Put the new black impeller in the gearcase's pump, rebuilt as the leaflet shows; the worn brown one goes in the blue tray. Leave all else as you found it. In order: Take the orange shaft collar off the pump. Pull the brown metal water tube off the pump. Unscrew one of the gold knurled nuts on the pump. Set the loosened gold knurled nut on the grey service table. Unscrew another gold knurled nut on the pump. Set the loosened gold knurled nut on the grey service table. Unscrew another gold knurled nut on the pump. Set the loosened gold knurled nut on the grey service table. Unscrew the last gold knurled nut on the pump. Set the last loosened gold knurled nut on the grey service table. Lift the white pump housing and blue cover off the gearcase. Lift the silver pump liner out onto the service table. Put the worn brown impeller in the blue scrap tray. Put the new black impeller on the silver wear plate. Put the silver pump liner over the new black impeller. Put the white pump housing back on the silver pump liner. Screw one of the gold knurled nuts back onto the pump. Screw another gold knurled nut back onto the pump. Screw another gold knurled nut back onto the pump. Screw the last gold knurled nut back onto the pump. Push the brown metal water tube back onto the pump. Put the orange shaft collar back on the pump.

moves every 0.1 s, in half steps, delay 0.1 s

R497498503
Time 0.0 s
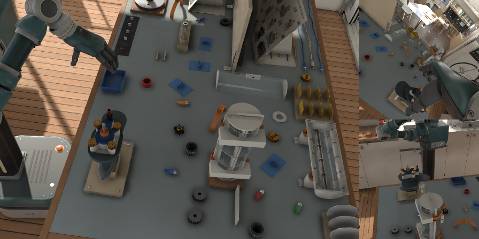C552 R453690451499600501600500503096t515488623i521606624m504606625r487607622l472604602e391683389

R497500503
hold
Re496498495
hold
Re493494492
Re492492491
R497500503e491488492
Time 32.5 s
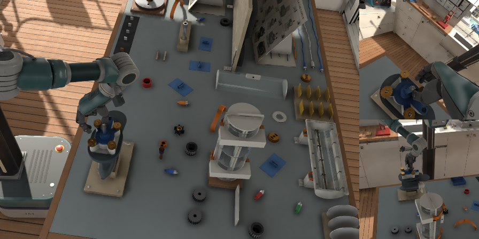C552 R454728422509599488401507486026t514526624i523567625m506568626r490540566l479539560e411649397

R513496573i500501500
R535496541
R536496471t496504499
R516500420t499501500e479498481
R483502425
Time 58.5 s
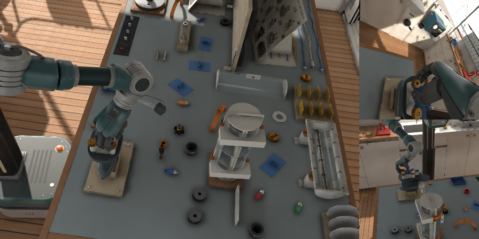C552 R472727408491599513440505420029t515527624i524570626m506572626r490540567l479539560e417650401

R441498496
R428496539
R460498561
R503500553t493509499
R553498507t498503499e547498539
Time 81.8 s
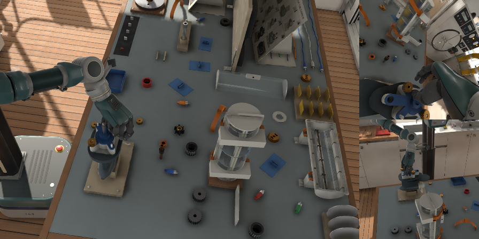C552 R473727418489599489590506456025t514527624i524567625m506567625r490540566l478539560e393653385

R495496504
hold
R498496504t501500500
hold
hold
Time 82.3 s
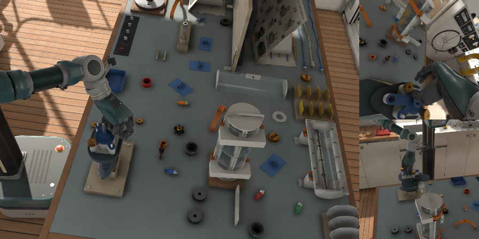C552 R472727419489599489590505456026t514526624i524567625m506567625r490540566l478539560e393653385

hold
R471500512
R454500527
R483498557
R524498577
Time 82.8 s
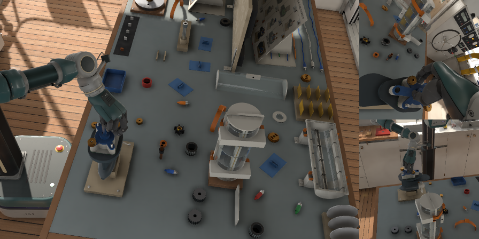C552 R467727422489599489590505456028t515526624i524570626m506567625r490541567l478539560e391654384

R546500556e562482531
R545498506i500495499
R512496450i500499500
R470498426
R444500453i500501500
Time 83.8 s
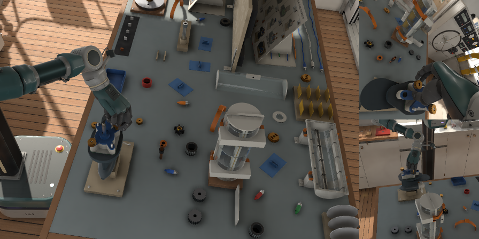C552 R471727430489599489590506456029t515526624i524569625m506571626r490540566l478539560e398652387

R509498450e475502487
R471500427
R447500454
R448502498t494508499
R488498556t499503500
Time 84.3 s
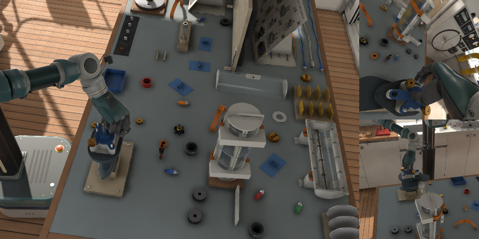C552 R468727420489599489590505456027t515525625i524567626m506567625r490540566l478539560e391653385

R524500582502500499500t500501500
R518504545511500488500i500496499
R498508486521500479500
R487504464517500483500m500497500
R490502479m500497500
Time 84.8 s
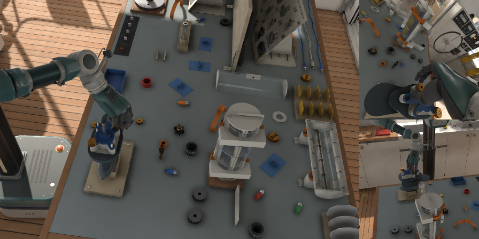C552 R471728427498600498590501456026t515527624i524567625m507569625r490540566l478539560e392655385

R501500502502500499500m500497499
R504500507m500499500
Rm500501500
hold
R496498498
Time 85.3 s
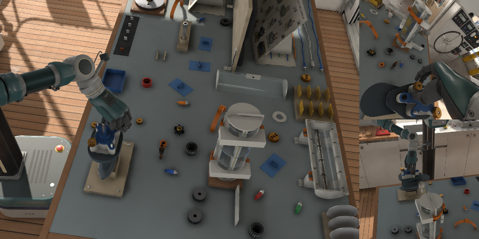C552 R471728426500600500590500456026t515527624i524567625m507567626r490540566l478539560e389655383

R497500497
hold
hold
hold
Rt500505500i500495500m500495500
hold
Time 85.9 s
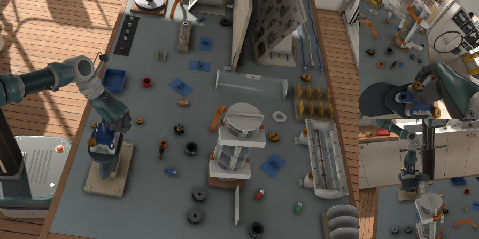C552 R471728425500600500590500456026t515527624i524567625m507567625r490540566l478539560e388656383

Rt500505500i500494500m500495500
Rt501503499i499498499m500498499
Rt501509497i499495498m500496498r500500499l501500498
Rt502516495i498492497m499493497r500500497
R497498503t502518494i499491497m499492496l501500497
R497494503r500500497
R497490503r500500497l501500497
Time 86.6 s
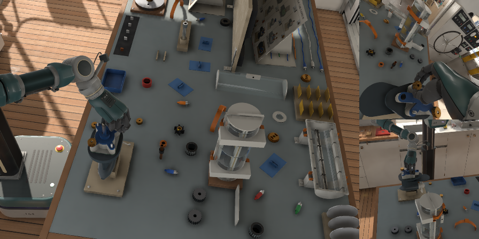C552 R471728425500600500590500456018t515531624i524564625m506563625r490540564l479539558e388656383

R497486503t502516495i498490497r500500497
R498482504m500493498r500500497l500500498
R498484504m500494498r500500497l500500498
Rt502514496i498491498m500495499l500500498
Rt501511497i498492498m500497499r500501498l500501498
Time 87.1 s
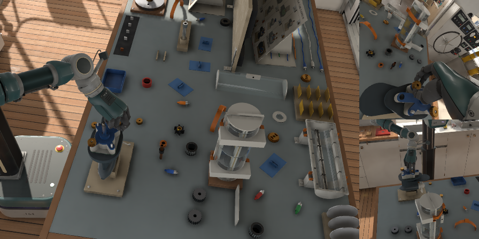C552 R471726425500600500590500456017t515531624i525564625m506562625r490540559l479539554e387655383

Rr500501498l500501498
hold
Rr499501499l500501499
R500500503
hold
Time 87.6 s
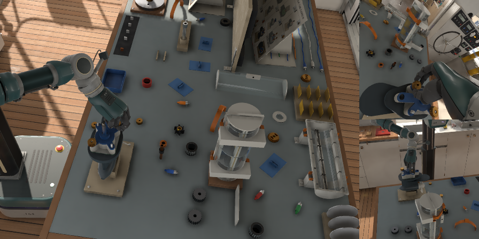C552 R471726425500600500590500456018t514531624i524565626m506562625r490541557l478541552e388655383

Rt502511497r500502499l500501499
hold
hold
R499470508
R503446519
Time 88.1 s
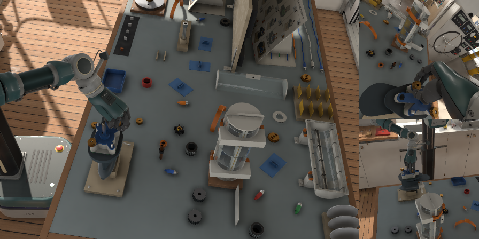C552 R471726425499600500590500456018t514531624i524564626m506562625r490543556l478542550e388655383

R513468552t502512497e536478514
R524506582t502511497e577478534
R533524599499500498500e592484545
R533526602e593490555
R527526598
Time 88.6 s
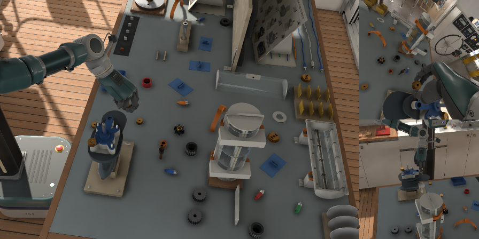C552 R477723444500600500590500457018t514531624i524564626m506562625r490543556l478542550e402651390

R527524598500498500500
R527526598
R529532597
R529542594500500497500
R527552586t501511497i498491497m501497499
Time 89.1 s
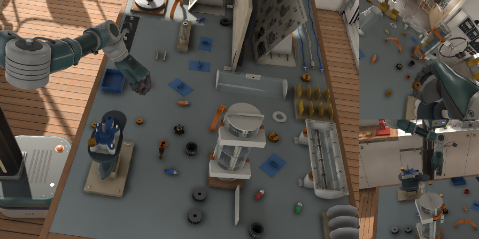C552 R485732470500600500590500457018t514531624i524564626m506562625r490543556l478542550e425652409

R522566574t501513497i498490497m501496499
R520576565500498500500t502515496
R516584558t502517495i498489497m500494498
R515588553500498497500
R516590552t502516495e521558570
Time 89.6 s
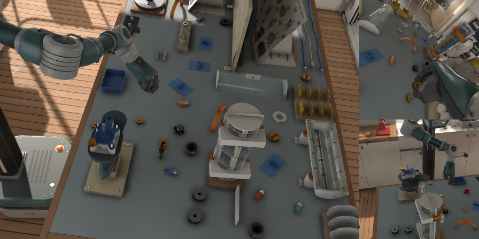C552 R491752488499600500591501458017t514531624i524564626m507562625r490543556l478542550e438664429

R515590551
R512590545
R509588535
R504570517
R500550506
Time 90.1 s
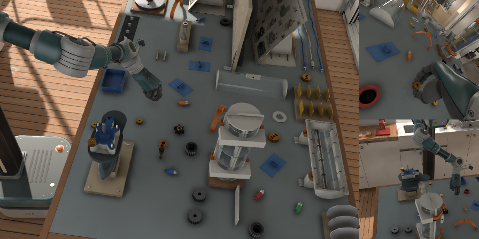C552 R494777500500600500591500458017t514531624i524564626m507562625r490543556l478542550e441681447

R499534498
R497522500t503513496i499490497m500496498
R498510501t502511497i499491497m500497499
R498502501500498500500
Rt503511497
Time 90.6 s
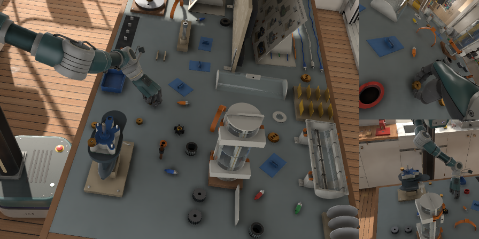C552 R494784500500600500591500458018t514531624i524564626m507562625r490543556l478542550e439687450

Rt503513496i498491497m500496498
Rt502510497i498493498m500496499
Rt501503499i499497499m500499499
Rt500499500i500501500m500501500
Rt500499500m500502500
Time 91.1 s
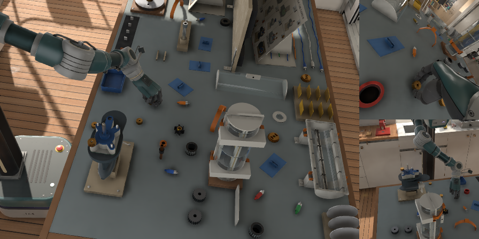C552 R494784500500600500591500458019t514530624i524565626m507563625r490543556l478542550e439686450

Rt500498500i500501500m500502500
Rt500497500i500502500m500502500
Rt500493501i500505500m500506500r500499501l500499501
Rt501491501i500507500m500506500r500499502l501497503
Rt501490501r500498506l500499504
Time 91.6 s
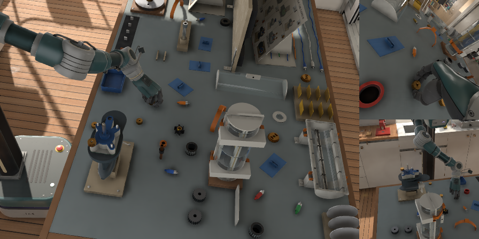C552 R494784500500600500591500458026t514528624i524569626m507568625r490542556l478541551e439686450

Rt501491500i499501499r500499504l501498504
Rt501493500i499499500l501499505
Rr500498503
R497496503i500499500r500498503l500501503
R497472503r500499503l500500502
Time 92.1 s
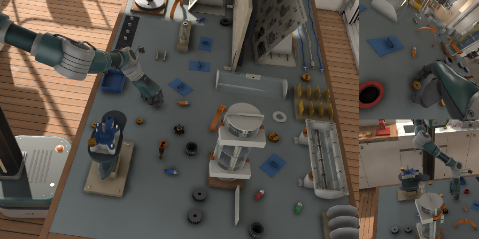C552 R494784500500600500591500458037t515519624i524572626m507571625r490540562l479539558e439686450

R499440498499502498500t500501501r500500502
R493416485500506500500t500504500
R482408470502510499500r500501501
R479404460502514499500r500501501
R475406456501518502500
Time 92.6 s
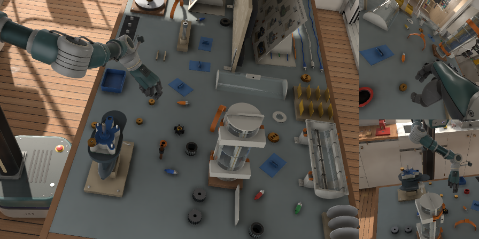C552 R492765495501600501589499454035t515521624i524571625m507571625r490540565l479539559e440676442

R473408454501518502500
R475408453501516502500
R475406453501518502500
R474406451501518502500
R473410447501518502500
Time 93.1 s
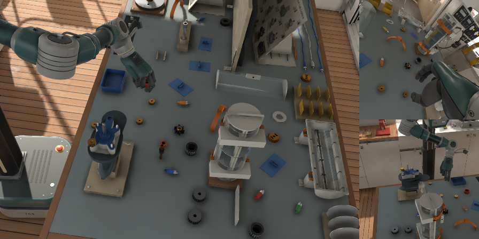C552 R486740482501600502580500440035t515521624i524571625m507571625r490540566l479539559e436661426

R469416442501518502500
R465426432503518500500
R462440422503518500500
R458454415500518500500
R455464412500518500500
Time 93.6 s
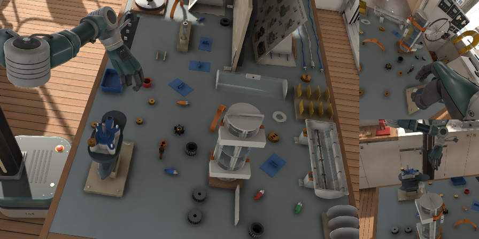C552 R478720463502600504569501428035t515521624i524571625m507571625r490540566l479539559e425651409

R454470410501518502500e425492432
R455472409501518502500e420494435
R455472409500516500500e415498442
R454472410500516500500
R453472409502518499500
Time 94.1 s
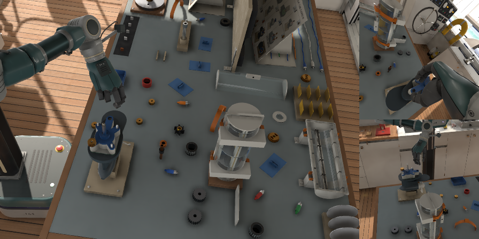C552 R466712437503600504557502418035t515521624i524571625m507571625r490540566l479539559e404649392

R455472409502518499500
R454476407500518500500
R456488413500518500500
R469530437502520499500
R481572463502520499500
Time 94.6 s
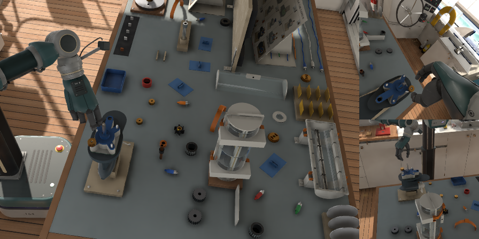C552 R455707412505600505542503409035t515521624i524571625m507571625r490540566l479539559e380655381

R491588487500516500500
R496578498499510498500
R497556503
R497536503
R497516503500500500500
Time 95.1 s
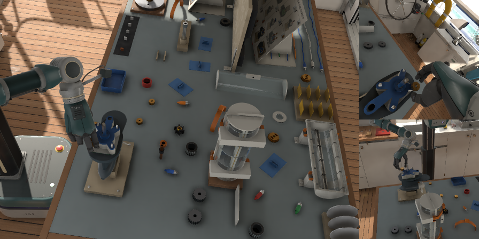C552 R454727409506600505532503405035t515521624i524571625m507571625r490540566l479539559e379658381

R497504503
hold
hold
R511496504506500495500t500504500i500496500m500496500
R522496504511500488500
R525496492508500491500t499500500i500501500m500499500
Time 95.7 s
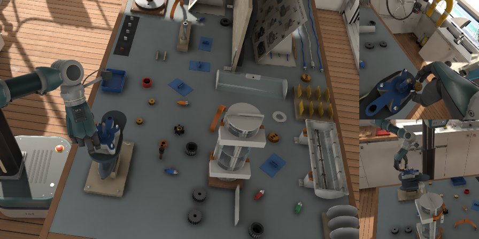C552 R456728409509599508532505406031t516523624i524569625m507569625r490540566l479539559e380659381

R516498478t500505499i500498499m500498499
R474498473t500501500i500499500m500499500
R433498478t500504500i500498500m500498500
R429500506500500500500t495511498i499496500m500496499r500500498l500501498
R455500534t493522494i499493498m499493497r500500497l501500497
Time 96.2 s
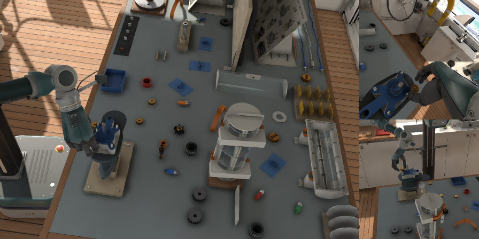C552 R452728405511599511533506406031t520521625i524567625m507566625r490540566l479539559e372660379

R524500546t498501500i500501500m500502500r500500501l500500501
R577500537l500500502
R578498507r500500502l500500502
R534500473i501497500
R470498457
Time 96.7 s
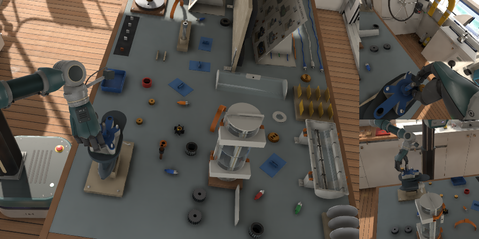C552 R460728410511599511533507406026t515527624i523568625m506568625r490540566l479539559e381659381

R424496468
R425498504
R458500534t493507499
R528500547t497503499
R578500538t499501500
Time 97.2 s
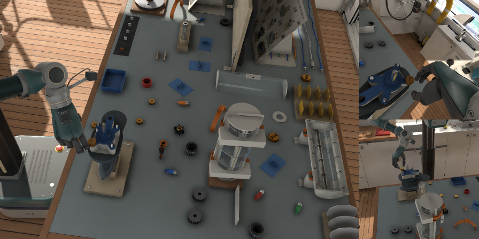C552 R448728409512599511532506406027t516526625i524567625m507568625r490540566l479539560e369661379

R573498505
R532498470
R468498457m500498500
R424498468
R427498505
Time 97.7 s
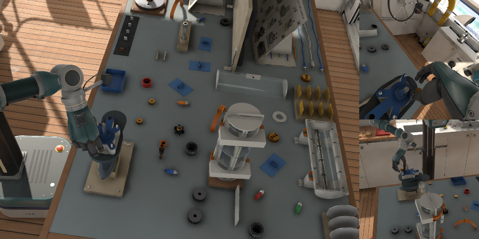C552 R456728406512599511533507406031t524522625i524567626m507568625r490540566l479539559e376660380

R461498534t493508498
R528500547t498503499
R577500537
R572498503
R533498471t500499500
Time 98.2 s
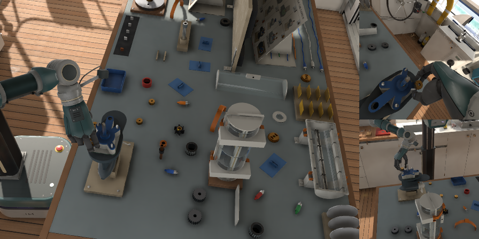C552 R457728411511599511532507406028t515527624i524569626m506570626r490540566l479539559e378660380

R469498458
R426498469
R427500505
R459500532t493508499
R527500546t497503500
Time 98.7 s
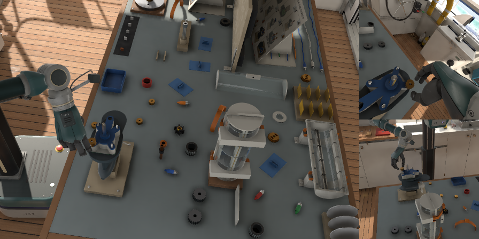C552 R448727407512599511533506406028t516524624i524567626m506567625r490540566l479539559e368661379

R577498537t499501500
R571498505
R532498472
R469498458
R426498466
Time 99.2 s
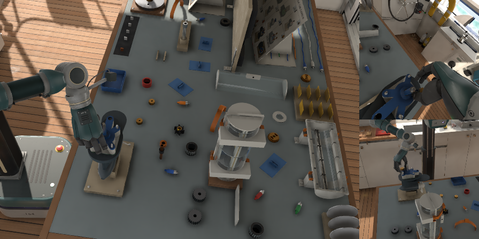C552 R460728407511599511533507406027t515526624i524567626m506567625r490540566l479539559e379661380

R426500503
R459500532t493508499
R528498547t498503500
R578498538
R573498505
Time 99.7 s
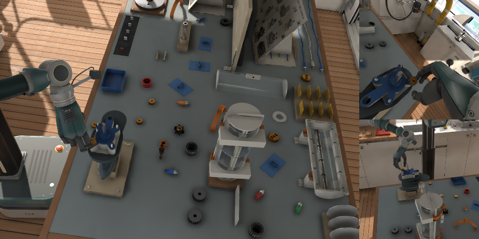C552 R452727410512599510532506405029t515526625i524572626m506567625r490540566l479539559e373661379

R532500472
R468498457
R426496466t501500500
R429500503
R459500532t493508498
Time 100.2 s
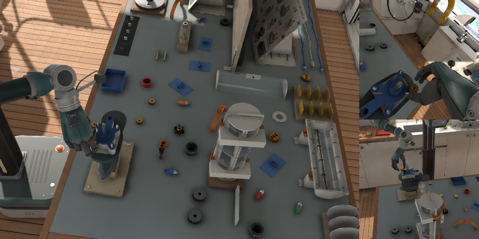C552 R451727405511599511533507406031t518521626i524567626m506567625r490540566l479539559e371661379

R526500549t498503499
R578498538
R573498505
R532500470
R468498457
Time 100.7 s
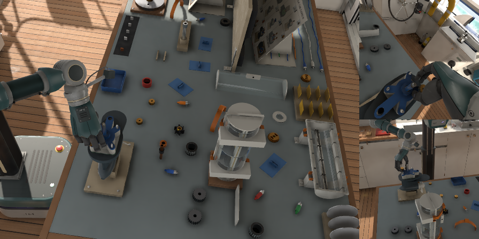C552 R460728410511599511533507406027t514526624i524568626m506568625r490540566l479539559e380662381

R424496468t501500500
R427498505
R459498532t493508499e492496499
R528500547t498503500
R577502537
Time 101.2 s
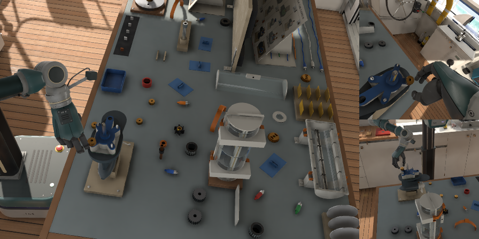C552 R448727409512599511532506406026t515526624i524567626m506567625r490540566l479539559e369661379

R573500505
R532498472
R468496457
R424496468t501500500
R429498503t496501499
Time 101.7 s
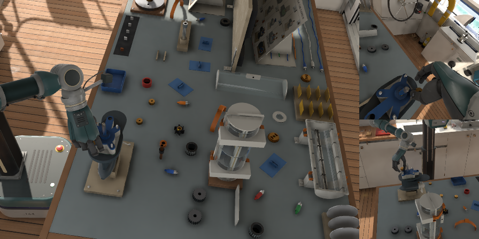C552 R456727406512599511533507406031t523522626i524567626m506567625r490540566l479539559e375661380

R459500532t493507498
R528502547t498503499
R577500537
R573498505
R532498472
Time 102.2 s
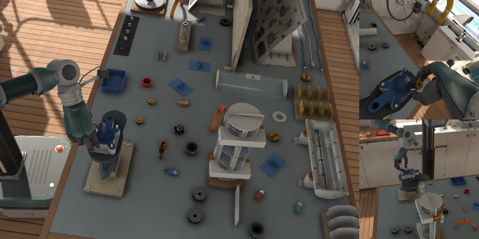C552 R457727411511599511532507406028t515527624i524569626m506570626r490540566l479539559e377662380

R468496457
R424496468t501499500
R429500503t496501500
R459500532
R528500547t498503500
